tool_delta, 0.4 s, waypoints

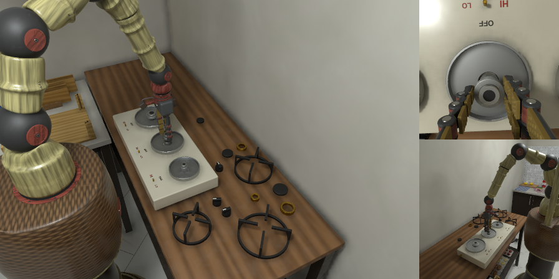R -184 883 1060, 0 100 0, -45 0 89, 42. Base. Camera 1008, -1 66 76, 100 1 0

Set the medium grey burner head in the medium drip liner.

R502501509500500500488
